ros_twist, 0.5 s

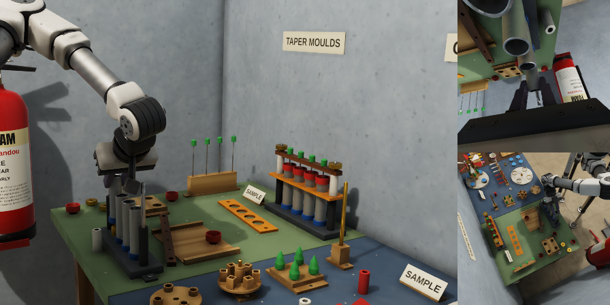R 593 -33 937, 38 62 -69, -85 52 0, 25. Base. Camera -181 -710 1237, 86 46 -23, 48 -88 3

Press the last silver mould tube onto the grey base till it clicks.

twist: {linear: {x: -0.001, y: 0.000, z: -0.024}, angular: {x: 0.00, y: 0.00, z: 0.00}}
gripper: {position: 0.000}
cmd_vel: {linear: {x: 0.000, y: 0.000}, angular: {z: 0.000}}
